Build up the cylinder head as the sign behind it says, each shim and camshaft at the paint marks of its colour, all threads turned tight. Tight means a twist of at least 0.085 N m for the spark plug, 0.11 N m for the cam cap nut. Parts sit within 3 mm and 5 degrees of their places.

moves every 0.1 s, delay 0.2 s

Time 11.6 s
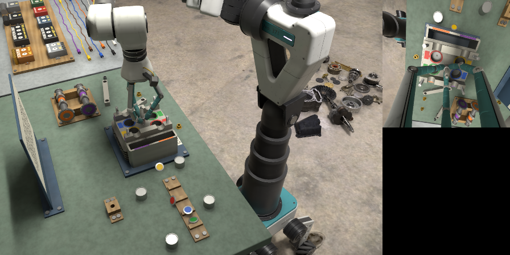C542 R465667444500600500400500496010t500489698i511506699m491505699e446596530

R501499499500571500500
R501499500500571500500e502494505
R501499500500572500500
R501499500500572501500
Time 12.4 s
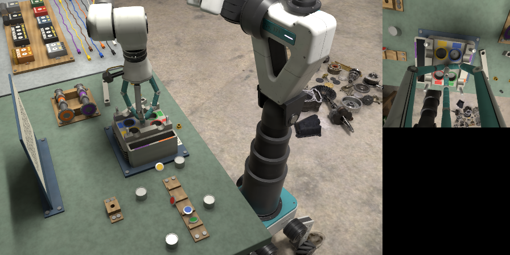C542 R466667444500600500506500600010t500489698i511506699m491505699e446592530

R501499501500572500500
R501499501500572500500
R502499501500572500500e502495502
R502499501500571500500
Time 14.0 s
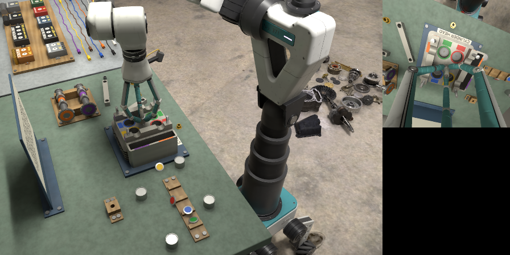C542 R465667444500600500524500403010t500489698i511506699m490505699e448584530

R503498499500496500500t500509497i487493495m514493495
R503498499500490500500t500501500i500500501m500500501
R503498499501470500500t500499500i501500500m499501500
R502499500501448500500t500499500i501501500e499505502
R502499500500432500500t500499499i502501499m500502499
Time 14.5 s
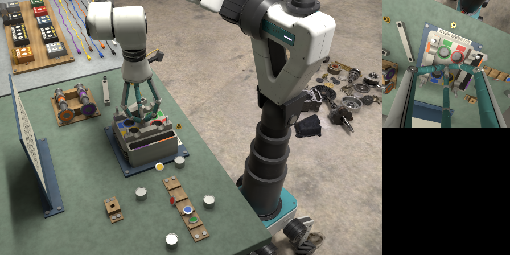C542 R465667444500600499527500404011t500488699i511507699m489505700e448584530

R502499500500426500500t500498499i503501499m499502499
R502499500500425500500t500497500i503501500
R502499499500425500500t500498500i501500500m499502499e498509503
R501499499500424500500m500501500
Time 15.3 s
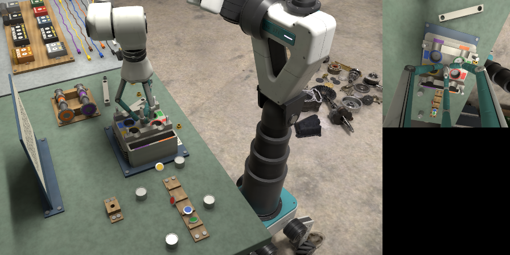C542 R465667444500600500596500527020t500483699i514509699m486509699e447589530

R502499500500424500500t500499500e499508505
R502499500500424500500
R501499499500424500500
R502499500500424500500e500505503
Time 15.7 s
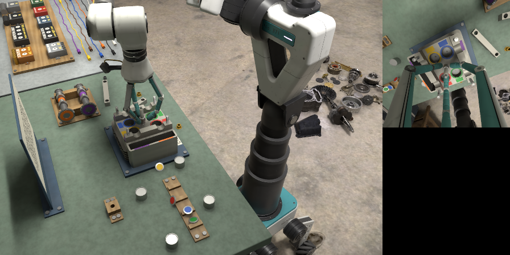C542 R465667444500600500540500592023t500482700i516509700m484509699e447591530

R501499500500425500500
R501498500500425500500
R502498499500424500500
R501499499500424500500e499508502
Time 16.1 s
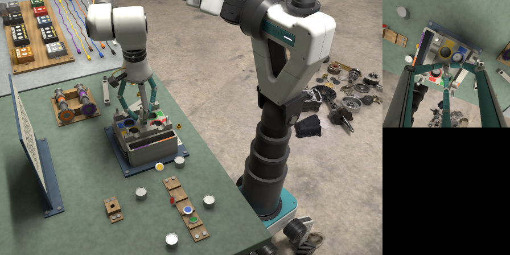C542 R465667444500600500464500593023t500482699i516509700m484509699e446593530

R501500499500424500500
R501499500500424501500e500505503
R502499500500424500500
R502499500500424500500
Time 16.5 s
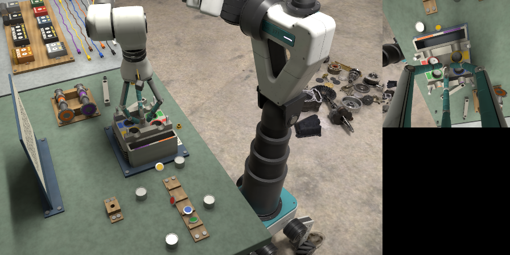C542 R465667444500600500402500520023t500482699i516509700m484509699e446595530

R502499500500428500500e500505503
R501499499500449500500
R502499500500472500500
hold
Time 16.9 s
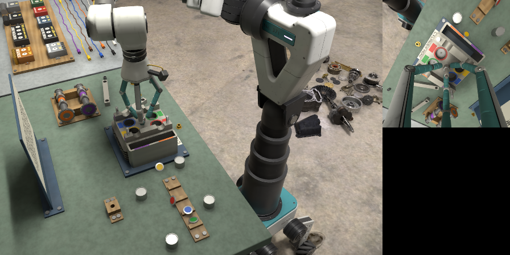C542 R465667444500600500422500438023t500482699i516509700m484509699e445597530

hold
hold
hold
R501499499500492501500t500505500i495498500m503498501
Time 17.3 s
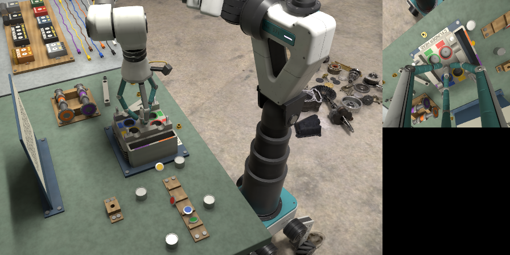C542 R465667444500600500439500420023t500482699i516509700m484509699e445597530

R501499499500486501500
R501499499500489500500t500505500i495498500m504498500
R501499500500501500500t500505500i496497500m505497500
R501499500500525500500t500501500i496497500m505497500
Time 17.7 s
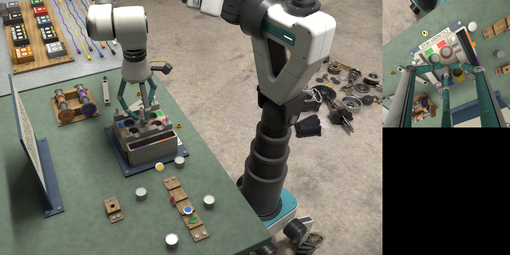C542 R465667444500600500445500416017t500486699i512507700m486508700e445597530

R501499500500547500500i498499499m501499499e501497504
R502499500500563500500t500508497i488494495m510494495
R502499500500569500500t500517493i479490490m518488491
R502499500500571500500t500521491i472486487m524484488e501496504
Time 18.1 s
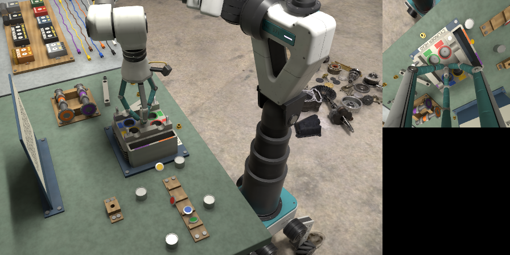C542 R465667444500600500430500429013t500487700i512506700m489507700e445597530

R502498500500572500500t500520492
R501498500500572500500
R501498500500572500500e502494504
R501498500500572500500
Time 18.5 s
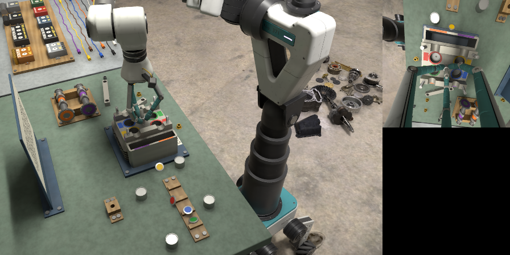C542 R465667444500600500400500503010t500489698i510506699m490507699e446595530

R501498500500572500500
R502498500500571500500
R502498500500571500500e502494502
R502498500500572500500
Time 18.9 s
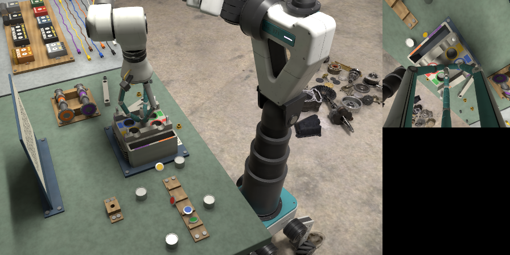C542 R465667444500600500435500576010t500489698i510505699m490506699e446594530

R502498500500572500500
R502498500500572500500t500519493i472487487m523484488e502494502
R502498500500572500500
R502498500500572500500
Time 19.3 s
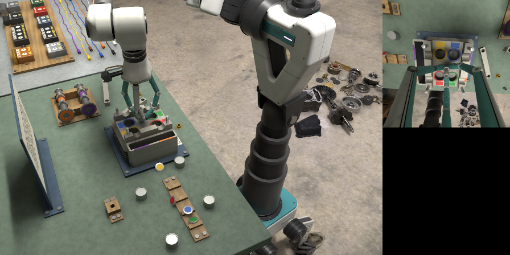C542 R465668444500600500513500599010t500489698i510505699m490506699e446592530

R502498500500572500500
R502498500500571500500e502494503
R502498500500571500500
R502498500500572500500
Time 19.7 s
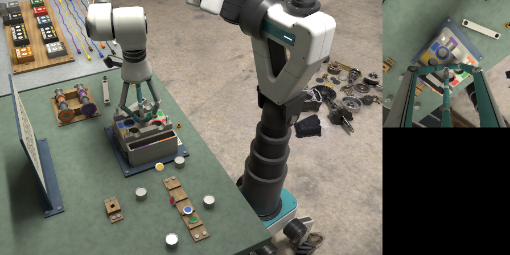C542 R465668444500600500577500564010t500489699i510506699m490506699e447590530

R502498500500572500500e502494503
R502498499500572500500
R502498499500572500500e503490501
R502498499500572500500
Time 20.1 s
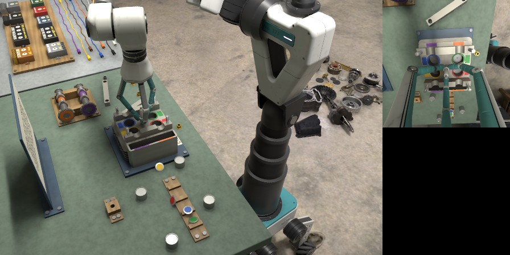C542 R465668444500600500597500476010t500489699i509506699m490506699e447588530

R502498499500568500500
R502498500500548500500
R501498500500526500500
Rt500513496i481491492m517489493
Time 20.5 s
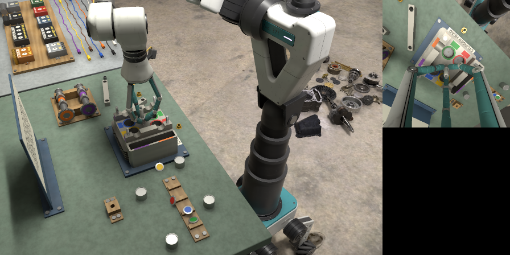C542 R465668444500600500548500412010t500489699i509506699m490506699e448584530

hold
hold
Rm517489492
R501498499500498500500t500506498i490495497m509494497
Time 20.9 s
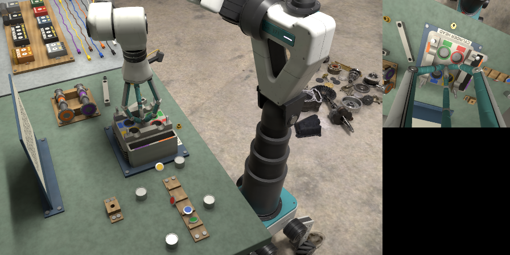C542 R465668444500600500527500404010t500489699i509506699m489506699e448584530

R501498499500496500500t500500499i499500500m500500501
R501498499500482500500t500499500i501500500m499500500
R502499500500459500500t500499500i501501500m499501500
R502499500500440500500t500499500i501501499m498501499e499507503
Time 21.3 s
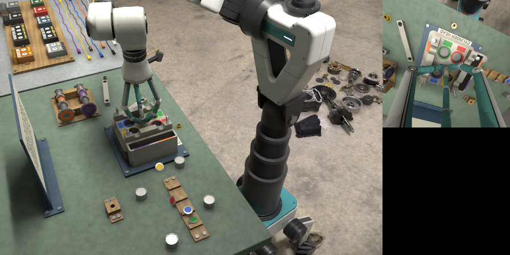C542 R465667444500600500530500405013t500487699i510507700m488506700e448584530

R502499500500429500500t500498500i502501500m498502500
R501499499500426501500t500496499i504501499m497503499
R501499500500425501500t500497500i503501500m498502500e499507503
R501499500500424501500
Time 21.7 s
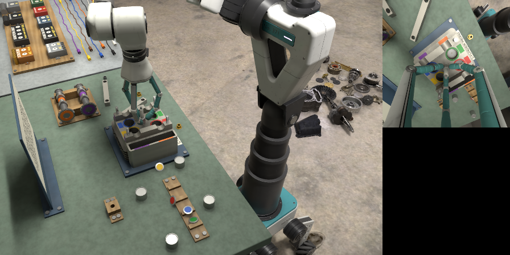C542 R465667444500600500583500444018t500485699i512508700m486508700e448586530

R502499500500424500500
R502499500500424500500i501500500
R502499499500424500500e499508501
R501499500500424501500
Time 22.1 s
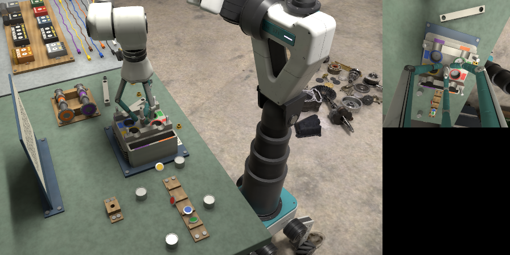C542 R465667444500600500596500529023t500482699i515509699m484509700e447588530

R502499500500424501500
R502499500500425500500e499508504
R501499499500425500500
R501499499500424500500e500504502
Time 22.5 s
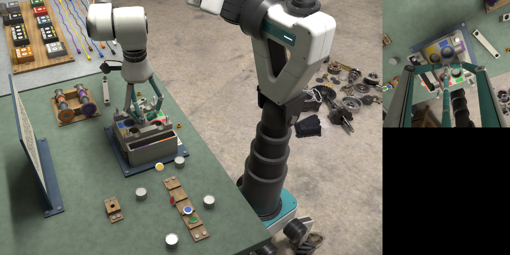C542 R465667444500600500548500588024t500482699i516509699m484509700e447591530

R502499500500424500500
R502498500500424501500
R502499500500424501500
R501499500500424500500e499508504
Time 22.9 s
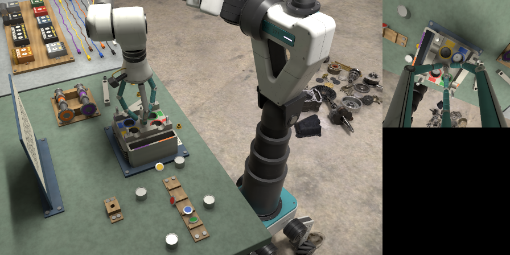C542 R465667444500600500452500588024t500482699i516509699m484509700e446592530

R501499499500424500500
R501499500500425500500
R502499500500425500500e500504504
R502499500500424500500
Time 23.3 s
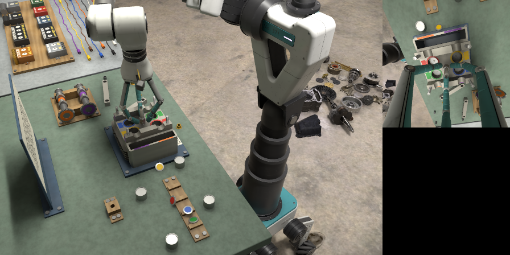C542 R465667444500600500402500518024t500482699i516509699m484509700e446595530

R502499499500424500500
R501499499500437501500
R501499499500461501500
hold
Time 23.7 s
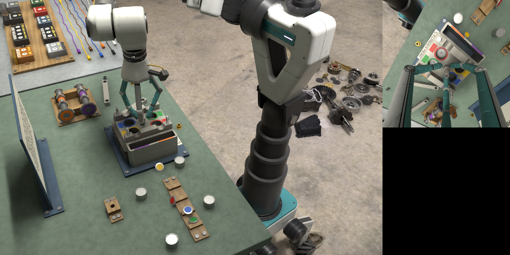C542 R466667444500600500423500436024t500482699i516509699m484509700e446597530

hold
hold
hold
R501499500500503500500t500502500i498499500m503499500
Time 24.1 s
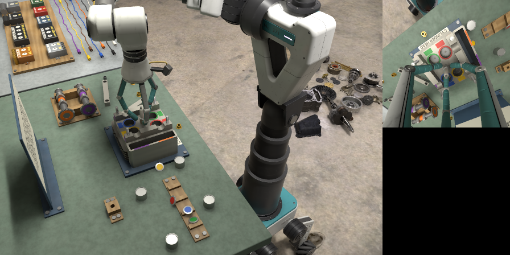C542 R465667444500600500440499420024t500482699i516509699m484509700e445598530

R502499500500507500500t500504500i496497500m504498500
R502499500500509500500t500504500m504497500
R502499500500513500500t500504500i496498500m504497500
R501499500500530500500t500504500i496498500m504497500e501497504
R501499500500550500500t500504500i495498500m501500500
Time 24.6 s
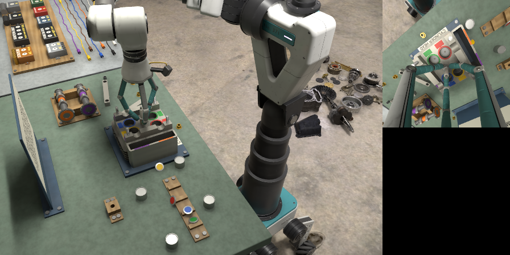C542 R465668444500600500436500423016t500485699i513507699m487507700e445598530

R501499500500566500500t500503499i495498498m505497498
R501499499500572500500t500510496i485493494m514491494e501495503
R501499500500574500500t500515494i479489490m520487491
R502498500500575500500t500517493i477488489m521486490
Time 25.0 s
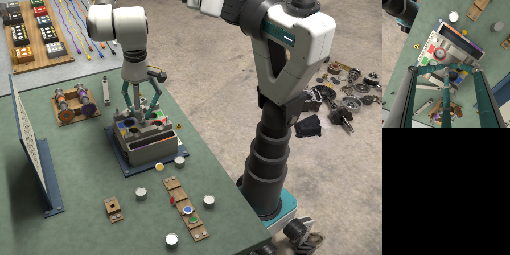C542 R465667444500600500407500462013t500488700i512506700m489507700e446597530

R502498500500575500500t500518492i475488488m523485488e502495503
R501498500500575500500t500519492i473487487m524484488
R501498500500575500500
R502498500500575500500e502493504
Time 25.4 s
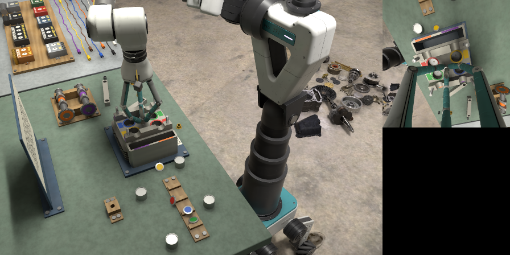C542 R465668444500600500411500547010t500489698i511505699m490506699e446595530

R502498500500575500500
R502498500500575500500
R502498500500575501500
R502498500500575500500e502494503
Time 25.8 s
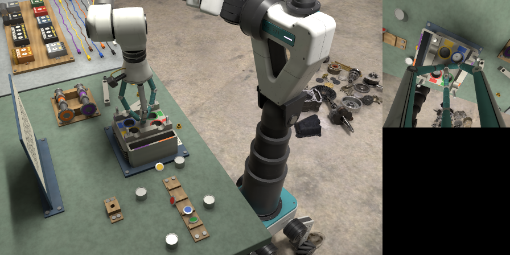C542 R465668444500600500479500598010t500489698i511505699m490506699e446592530

R502498500500574500500
R502498500500574500500
R502498500500575500500e502494503
R502498500500575500500
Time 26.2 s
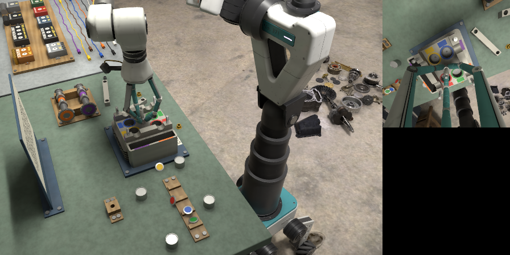C542 R465668444500600500562500579010t500489698i511505699m490506699e447590530

R502498500500575500500i473488488
R502498500500575500500e502494502
R502498500500575500500
R502498500500575500500
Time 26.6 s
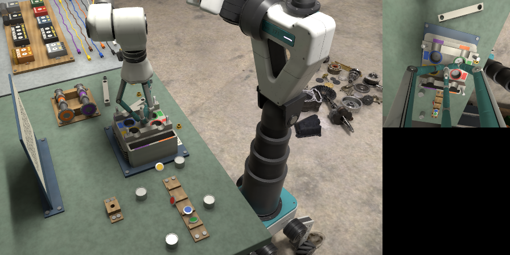C542 R465668444500600500599500514010t500489698i510505699m490506699e447588530

R502498500500575500500e503491502
R502498500500571500500
R502498500500551500500
hold
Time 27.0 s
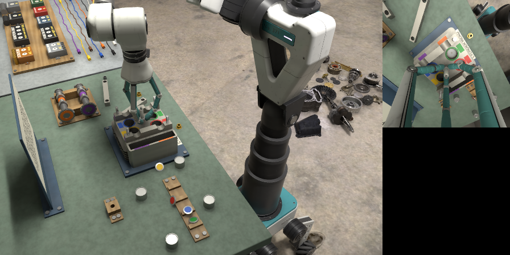C542 R465668444500600500566500425010t500489698i510505699m490506699e448586530

hold
hold
hold
hold
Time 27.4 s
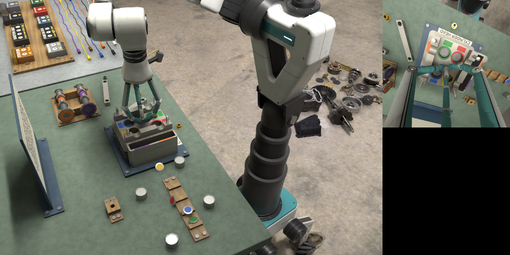C542 R465668444500600500528500404010t500489698i510506699m490506699e448584530

R502498500500497500500t500509497i487493495m513492495
R502498500500491500500t500499500i500500501m500500501
R502498500500471500500i501500500m499500500
R501498500501449500500t500499500i501501500m499501500
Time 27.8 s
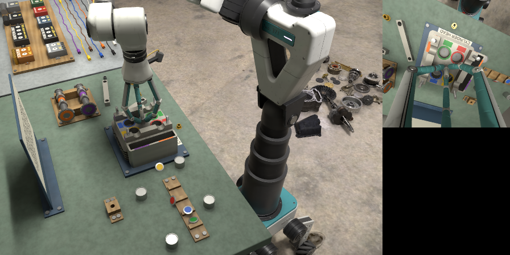C542 R465668444500600500528500404010t500489698i510506699m490506699e448584530

R501499500501433500500t500499500i502501499m499501499e498508502
R501499499500427501500t500498499i502501499m499502499
R502499499500425500500t500497499i503500499m499502499
R502499500500425500500i502500500e499508502
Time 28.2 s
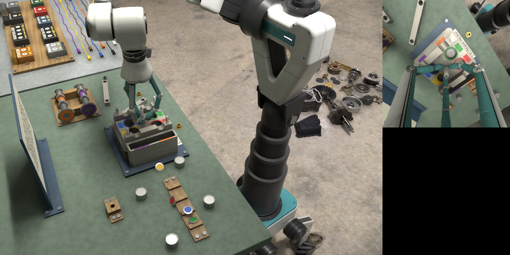C542 R465668444500600500570500428016t500486699i512508700m486506700e448586530

R501499500500424500500t500499500i502501500m498501500
R501499499500424501500t500499501
R501499499500424501500m499501500e499507502
R502499500500424501500t500499501
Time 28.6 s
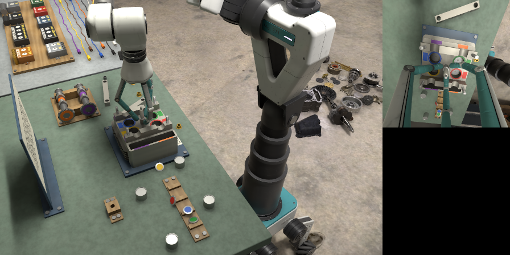C542 R465668444500600500598500519021t500483698i515508699m485508699e447588530

R502499500500424500500t500499501i501501501
R502499500500424500500e499508505
R501499500500424500500
R501498499500424500500
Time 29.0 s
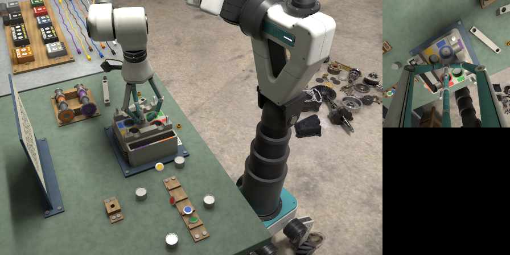C542 R465668444500600500547500588024t500482699i516509699m484509699e447591530

R502499500500425500500e500506503
R501499500500425500500
R501499500500424500500
R502498499500424500500e499506503
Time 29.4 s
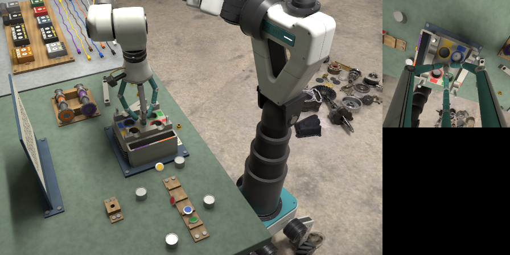C542 R465668444500600500472500596024t500482699i516510700m484509699e446593530

R502499499500424500500
R502499499500424501500
R501500500500424500500e499505503
R501499500500424500500
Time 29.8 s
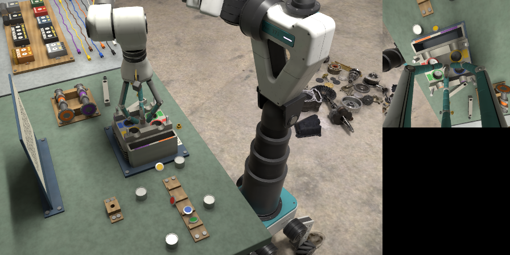C542 R465668444500600500404500528024t500482699i516510700m484509699e446595530

R501498500500425500500
R502499500500429500500
R502499500500449500500
R502499499500472500500
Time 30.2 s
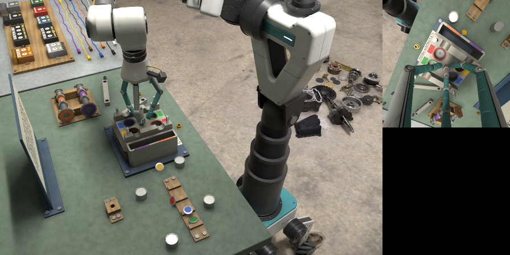C542 R465668444500600500417500444024t500482699i516510700m484509699e446596530

hold
hold
R501499500
hold
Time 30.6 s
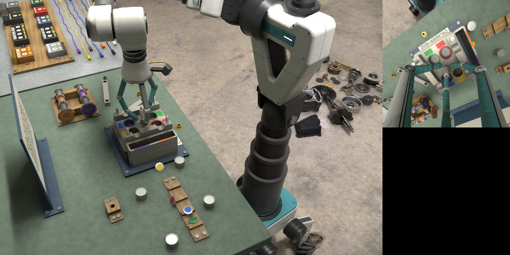C542 R466668444500600500441500419024t500482699i516510700m484509699e445598530

Rt500505500i495497500m504498500
R501499500500499501500
R501499500500500501500t500505500i495497500
R501498500500503500500t500505500i495497500m504498500
R501498500500518500500t500505500i499499499m504498500e501498504
